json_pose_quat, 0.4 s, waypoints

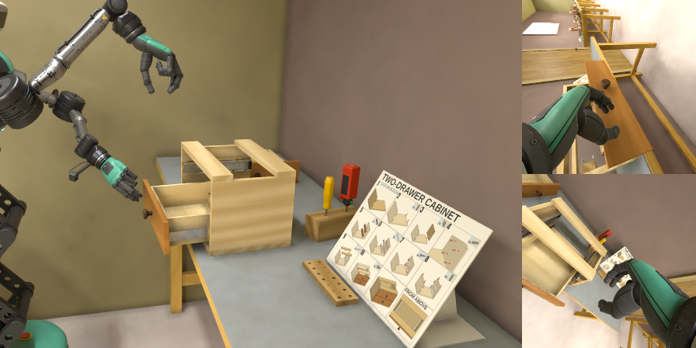R 546 -360 465, 3 -23 -97, 100 9 1, 34, tips 15 22 124, 24 72 125, 6 71 125, -10 40 66, -21 39 59. L 490 -118 91, 76 5 -65, -6 100 0, 34, tips 15 -22 124, 23 -71 126, 6 -71 126, -10 -40 66, -22 -38 59. Base. Camera 401 -1663 646, 30 91 -30, 95 -30 5
{"right": {"position": [0.546, -0.360, 0.465], "rotation": [0.090, 0.672, 0.731, -0.075], "gripper": 0.034, "thumb": [0.015, 0.022, 0.124], "index": [0.024, 0.072, 0.125], "middle": [0.006, 0.071, 0.125], "ring": [-0.010, 0.040, 0.066], "little": [-0.021, 0.039, 0.059]}, "left": {"position": [0.490, -0.118, 0.091], "rotation": [0.421, -0.028, 0.907, 0.014], "gripper": 0.034, "thumb": [0.015, -0.022, 0.124], "index": [0.023, -0.071, 0.126], "middle": [0.006, -0.071, 0.126], "ring": [-0.010, -0.040, 0.066], "little": [-0.022, -0.038, 0.059]}, "base": [0.000, 0.000, 0.000]}

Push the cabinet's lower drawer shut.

{"right": {"position": [0.519, -0.357, 0.438], "rotation": [0.127, 0.588, 0.794, -0.087], "little": [-0.021, 0.039, 0.060]}, "left": {"position": [0.491, -0.117, 0.091], "rotation": [0.420, -0.028, 0.907, 0.014], "index": [0.023, -0.070, 0.126], "ring": [-0.010, -0.040, 0.065], "little": [-0.021, -0.039, 0.059]}}
